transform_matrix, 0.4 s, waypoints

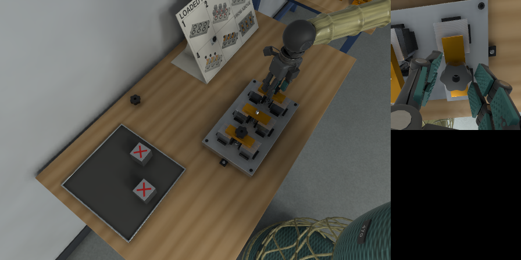R 561 -360 99, 0 0 -100, -46 -89 0, 49. Base. Camera 497 288 855, 24 -40 -88, -84 -55 2
matrix: 0.890 -0.455 0.002 0.561 -0.455 -0.890 0.003 -0.360 0.000 -0.004 -1.000 0.099; gripper: 0.049
base: 0.000 0.000 0.000

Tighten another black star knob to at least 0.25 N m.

matrix: 0.941 0.339 -0.002 0.562 0.339 -0.941 0.003 -0.360 -0.001 -0.004 -1.000 0.099
